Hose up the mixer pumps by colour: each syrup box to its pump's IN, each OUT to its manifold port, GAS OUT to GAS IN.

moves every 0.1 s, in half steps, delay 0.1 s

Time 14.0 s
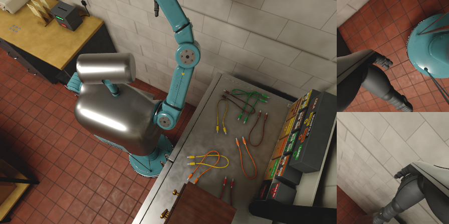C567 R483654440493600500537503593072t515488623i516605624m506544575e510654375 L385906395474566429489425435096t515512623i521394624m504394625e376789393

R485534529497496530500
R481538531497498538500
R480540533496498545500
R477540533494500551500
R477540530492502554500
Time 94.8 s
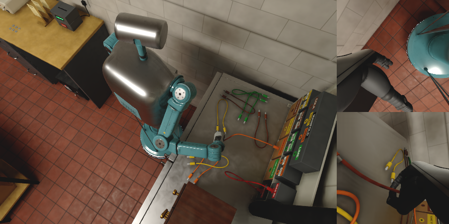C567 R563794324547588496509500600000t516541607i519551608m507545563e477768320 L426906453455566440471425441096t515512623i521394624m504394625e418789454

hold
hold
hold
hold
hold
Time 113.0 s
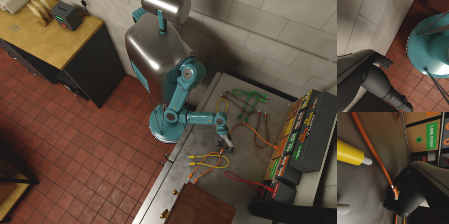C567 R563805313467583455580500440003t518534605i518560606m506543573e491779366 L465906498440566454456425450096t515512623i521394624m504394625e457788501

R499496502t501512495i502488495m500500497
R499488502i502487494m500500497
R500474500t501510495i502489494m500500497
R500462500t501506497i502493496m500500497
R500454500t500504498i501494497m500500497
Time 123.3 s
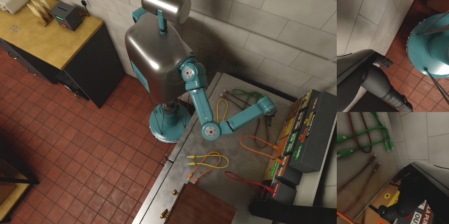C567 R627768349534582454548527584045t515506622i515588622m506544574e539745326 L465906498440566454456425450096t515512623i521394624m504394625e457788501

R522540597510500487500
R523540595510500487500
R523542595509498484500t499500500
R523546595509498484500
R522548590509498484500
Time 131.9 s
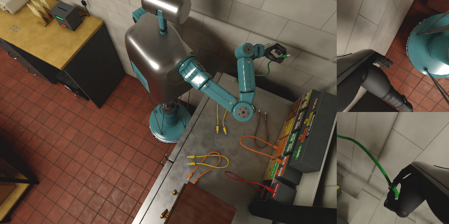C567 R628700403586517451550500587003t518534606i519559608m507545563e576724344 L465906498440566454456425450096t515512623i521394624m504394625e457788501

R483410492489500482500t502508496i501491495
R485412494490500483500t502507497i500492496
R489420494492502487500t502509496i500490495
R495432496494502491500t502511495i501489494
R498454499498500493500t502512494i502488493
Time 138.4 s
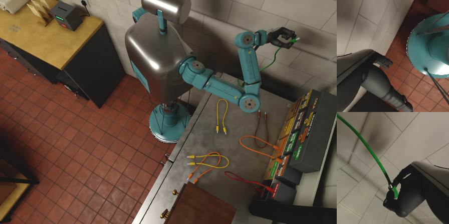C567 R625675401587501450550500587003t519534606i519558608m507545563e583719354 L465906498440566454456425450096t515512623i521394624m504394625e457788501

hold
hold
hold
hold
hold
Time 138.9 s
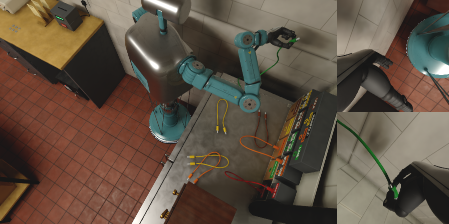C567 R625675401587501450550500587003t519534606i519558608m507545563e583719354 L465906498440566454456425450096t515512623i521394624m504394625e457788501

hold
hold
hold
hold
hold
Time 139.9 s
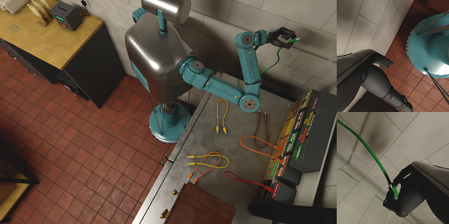C567 R625675401587501450550500587003t519534606i519558608m507545563e583719354 L465906498440566454456425450096t515512623i521394624m504394625e457788501

hold
hold
hold
hold
hold
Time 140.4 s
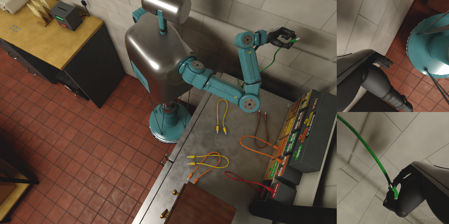C567 R625675401587501450550500587003t519534606i519558608m507545563e583719354 L465906498440566454456425450096t515512623i521394624m504394625e457788501

hold
hold
hold
hold
hold
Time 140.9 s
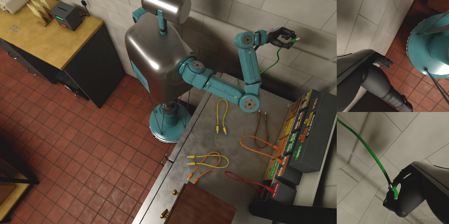C567 R625675401587501450550500587003t519534606i519558608m507545563e583719354 L465906498440566454456425450096t515512623i521394624m504394625e457788501

hold
hold
hold
hold
hold
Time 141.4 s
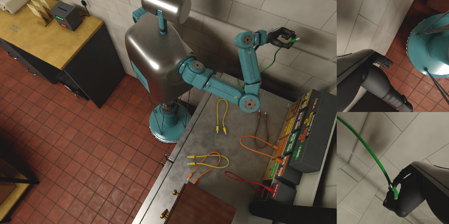C567 R625675401587501450550500587003t519534606i519558608m507545563e583719354 L465906498440566454456425450096t515512623i521394624m504394625e457788501

hold
hold
hold
hold
hold
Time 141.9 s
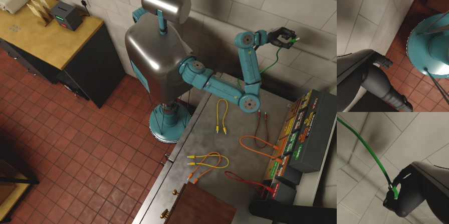C567 R625675401587501450550500587003t519534606i519558608m507545563e583719354 L465906498440566454456425450096t515512623i521394624m504394625e457788501

hold
hold
hold
hold
hold
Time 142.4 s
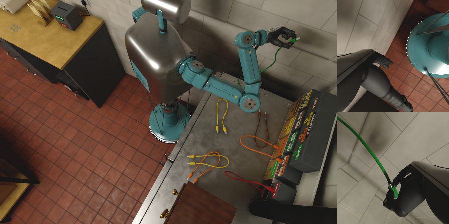C567 R625675401587501450550500587003t519534606i519558608m507545563e583719354 L465906498440566454456425450096t515512623i521394624m504394625e457788501

hold
hold
hold
hold
hold
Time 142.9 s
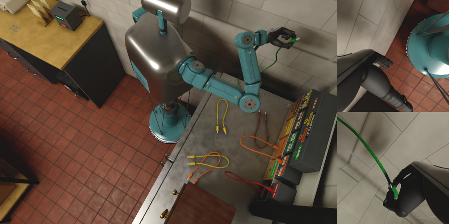C567 R625675401587501450550500587003t519534606i519558608m507545563e583719354 L465906498440566454456425450096t515512623i521394624m504394625e457788501

hold
hold
hold
hold
Rt501515493
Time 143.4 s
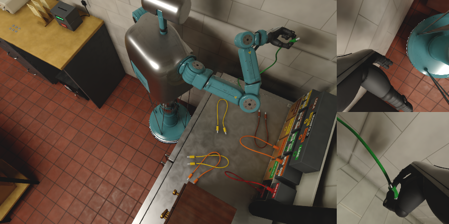C567 R625675401587501450550500587003t519534606i519558608m507545563e583719354 L465906498440566454456425450096t515512623i521394624m504394625e457788501

hold
hold
hold
hold
hold
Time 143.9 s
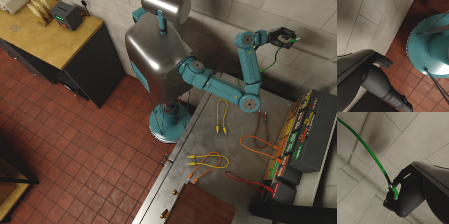C567 R625675401587501450550500587003t519534606i519558608m507545563e583719354 L465906498440566454456425450096t515512623i521394624m504394625e457788501

hold
hold
hold
hold
hold
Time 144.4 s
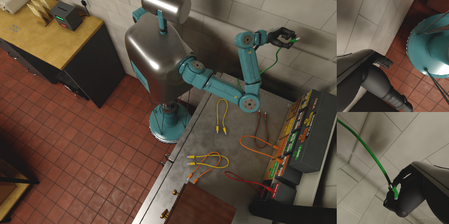C567 R625675401587501450550500587003t519534606i519558608m507545563e583719354 L465906498440566454456425450096t515512623i521394624m504394625e457788501

hold
hold
hold
hold
hold
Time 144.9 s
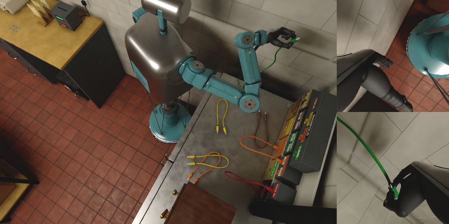C567 R625675401587501450550500587003t519534606i519558608m507545563e583719354 L465906498440566454456425450096t515512623i521394624m504394625e457788501

hold
hold
hold
hold
hold
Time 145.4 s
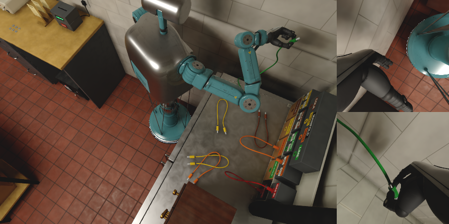C567 R625675401587501450550500587003t519534606i519558608m507545563e583719354 L465906498440566454456425450096t515512623i521394624m504394625e457788501

hold
hold
hold
hold
hold
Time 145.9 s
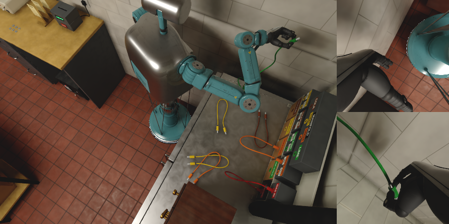C567 R625675401587501450550500587003t519534606i519558608m507545563e583719354 L465906498440566454456425450096t515512623i521394624m504394625e457788501

hold
hold
hold
hold
hold
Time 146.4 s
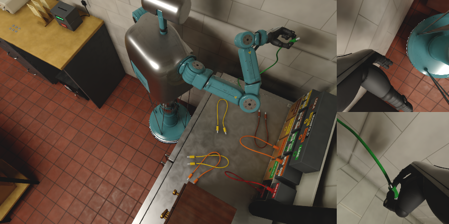C567 R625675401587501450550500587003t519534606i519558608m507545563e583719354 L465906498440566454456425450096t515512623i521394624m504394625e457788501

hold
hold
hold
hold
hold
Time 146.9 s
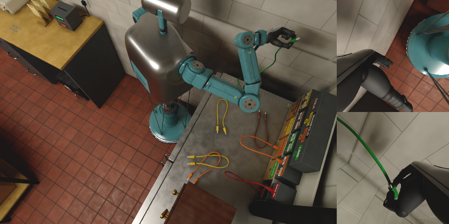C567 R625675401587501450550500587003t519534606i519558608m507545563e583719354 L465906498440566454456425450096t515512623i521394624m504394625e457788501

hold
hold
hold
hold
hold
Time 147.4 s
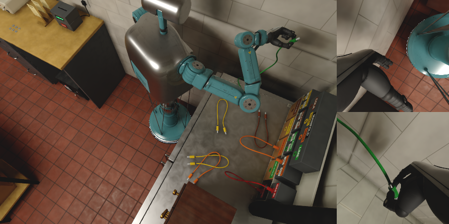C567 R625675401587501450550500587003t519534606i519558608m507545563e583719354 L465906498440566454456425450096t515512623i521394624m504394625e457788501

hold
hold
hold
hold
hold
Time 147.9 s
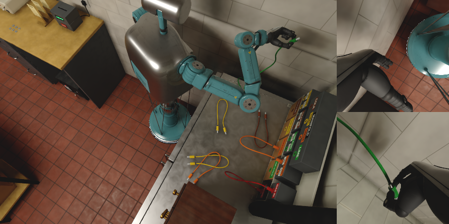C567 R625675401587501450550500587003t519534606i519558608m507545563e583719354 L465906498440566454456425450096t515512623i521394624m504394625e457788501

hold
hold
hold
hold
hold
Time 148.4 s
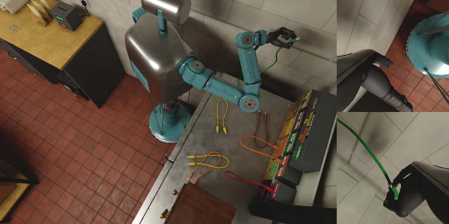C567 R625675401587501450550500587003t519534606i519558608m507545563e583719354 L465906498440566454456425450096t515512623i521394624m504394625e457788501

hold
hold
hold
hold
hold
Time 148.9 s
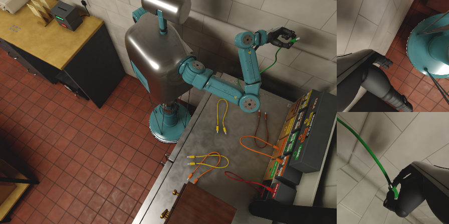C567 R625675401587501450550500587003t519534606i519558608m507545563e583719354 L465906498440566454456425450096t515512623i521394624m504394625e457788501

hold
hold
hold
hold
hold
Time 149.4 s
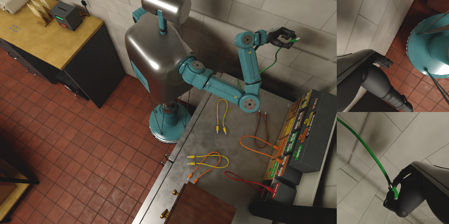C567 R625675401587501450550500587003t519534606i519558608m507545563e583719354 L465906498440566454456425450096t515512623i521394624m504394625e457788501

R502476497
R504456495
R501466498
R500486500
Rt501513495i502486491
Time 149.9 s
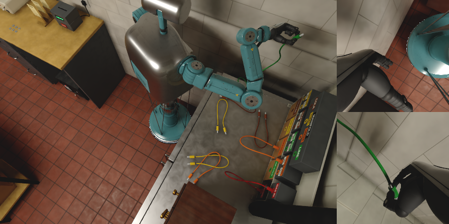C567 R625669401587501450550500587003t519534606i519558608m507545563e586716357 L465906498440566454456425450096t515512623i521394624m504394625e457788501

Rt501508497i502490494
Rt501506498i501492495
hold
B497499502
Ri500492495 B490498508
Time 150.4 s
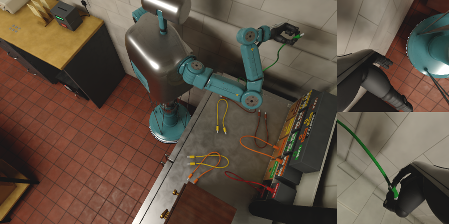C567 R625669401587501451549500587004t519533607i520558607m507545563e586716357 L465906498440566454456425450096t515512623i521394624m504394625e457788501

B480496515
B470495521
B461493527
B454491533
B448489539
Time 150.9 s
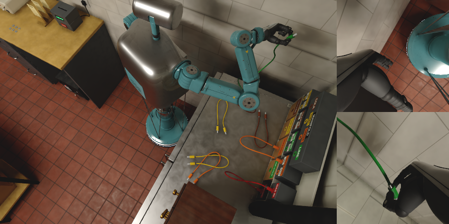C567 R617669401590501457543500590004t519533607i518558607m507545563e582716355 L450906486444566449460425447096t515512623i521394624m504394625e444788490

B443487543
B439486545
B436486547
B434486548
B434485549
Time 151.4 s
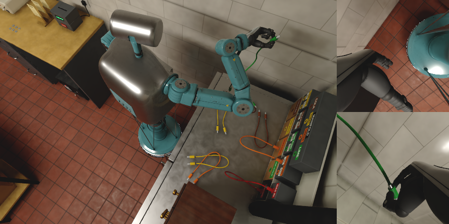C567 R597669399597501475525500597004t519533607i518558607m507545563e571716347 L417906450455566440471425441096t515512623i521394624m504394625e409788451

B436485548
B438486546
Ri501493497 B442488543
B447489539
B454490534
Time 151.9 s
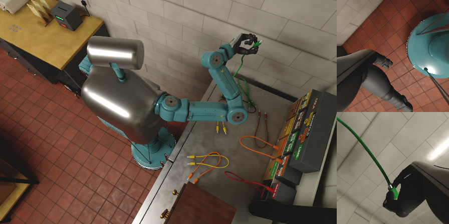C567 R580669393600501492508499600004t519533607i518558608m507545563e563716338 L394906414466566433481425436096t515512623i521394624m504394625e385788413

B461492529
B469494523
B478496517
B487498510
hold
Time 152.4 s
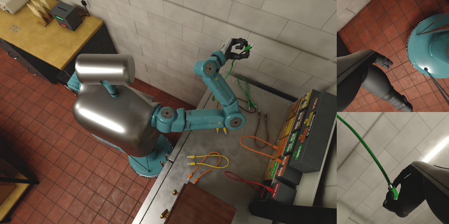C567 R572669390600501500500499600004t519533607i518558608m507545563e560716333 L385906395471566431486425435096t515512623i521394624m504394625e377788394

hold
B500500500
hold
hold
hold
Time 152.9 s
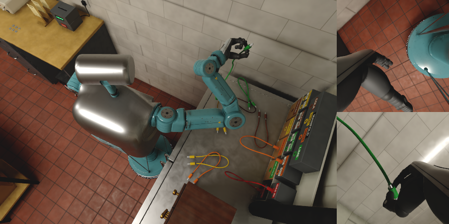C567 R572669390600501500500499600004t519533607i518558608m507545563e560716333 L385906395471566430486425435096t515512623i521394624m504394625e377788394

hold
hold
R504508465498504506500
R508516430498506513500t500508496
R511524416498508516500t500509496i502492496e495488404
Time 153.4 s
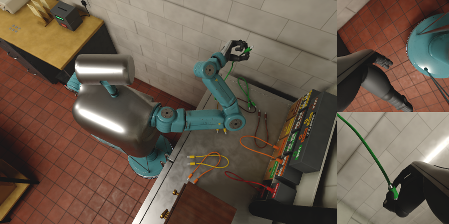C567 R573671384600505498502501600004t519533607i518558608m507545563e560716327 L385906395471566430486425435096t515512623i521394624m504394625e377788394

R512530418497508518500t500510495i502491495
R508528430498508516500t501512494i502489494e480492407
R504524445498508513500t501513494i502488493e492520471 Le502500501
R505524454499506512500t502514493i503487492e501542516
R511528456499506512500t501514493e501548518
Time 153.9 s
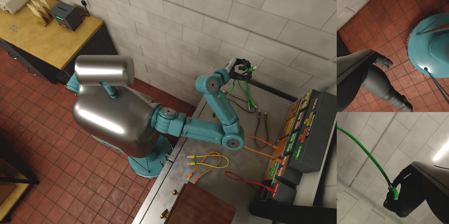C567 R575678366598517491508503600004t518533606i518558608m507545563e557718312 L385906395471566430486425435096t515512623i521394624m504394625e377788394

R513542452496508515500t502515492i503486491e498550509
R511556446497510518500i503485491e490550490
R511572448499512522500e481554466
R517582455499514522500e474558458
R519588459497514523500e470564460
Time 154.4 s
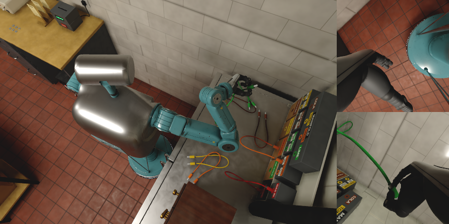C567 R578695353593533483516507599003t518534606i520558608m507545563e554733308 L385906395471566430486425435096t515512623i521394624m504394625e377788394

R519590459499514524500e464566468
R519588454499514524500e461566473
R523584450498512526500e457560465
R525574441498512526500t501513494i501487492e453544452
R529560429499512524500t501512495i501488493e451528443
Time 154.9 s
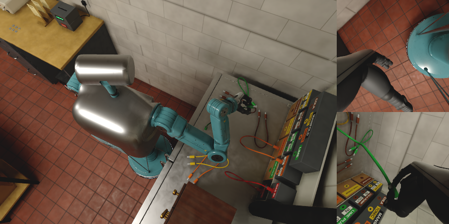C567 R583718339581552473525512596003t518534606i521558608m507545563e543750298 L385906395471566430486425435096t515512623i521394624m504394625e377788394

R532546419502514524500t501507497i499492495e455512441
R535530411502514524500t502506498i497493496e463492439
R536524409502512524500t502507497e468480443
R538526411502512524500e465474441
R538538416500512523500t501510496i502490495e459476441
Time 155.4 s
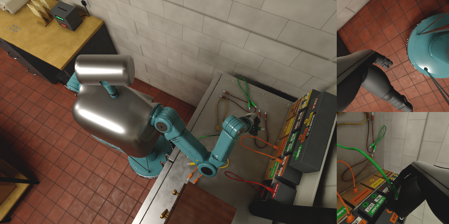C567 R591727318565568466532516593004t518533607i518558608m507545563e534750285 L385906395471566430487425435096t515512623i521394624m504394625e377788394

R540554425502512521500t501511495i502489494e457478447
R537566435503512522500t502513494i503488493e465492466
R534576445503512522500t502514493i503487492e478504486
R533586457503512520500t502516492i502485491
R532590464503512520500t502515492i499485490
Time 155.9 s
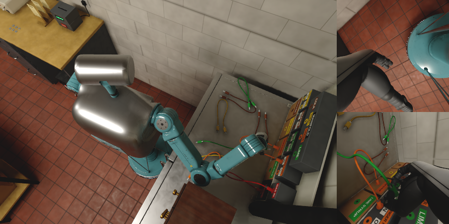C567 R600747299544581461539522590003t518534606i519558608m507545563e524747275 L385906395471566430486425435096t515512623i521394624m504394625e377788394

R530592467503510520500i502485491
R529594472503510520500
R522574481504508515500
R510534493
R501506498t501514493i501486492
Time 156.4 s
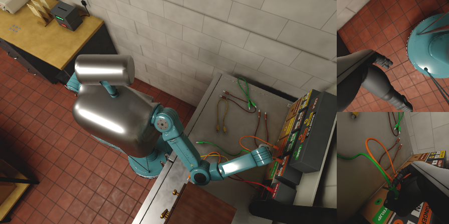C567 R606767293528588461542525587003t518534606i520558608m507545563e524749276 L385906395471566430486425435096t515512623i521394624m504394625e377788394

Rt501510495i501490495
R500500500t501507497i499492496
hold
Rt501507497
hold
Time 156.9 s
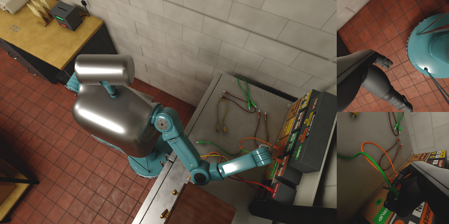C567 R606767293529587461542525587004t518533607i519558608m507545563e524749276 L385906395471566430486425435096t515512623i521394624m504394625e377788394

hold
R515540494500502503500
R528582489502504507500
R528598486
R522594487500502503500
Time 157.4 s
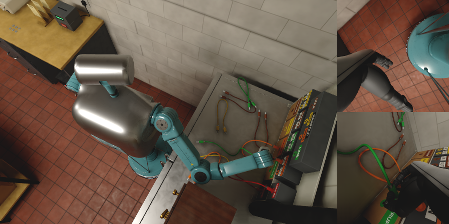C567 R610780291526589462542525587004t517533607i518558608m507545562e524751278 L385906395471566430486425435096t515512623i521394624m504394625e377788394

R517582488t501510495i502491495
R513566490t501509496i502492496
R509538494t501508496
R504514498i501492496
hold
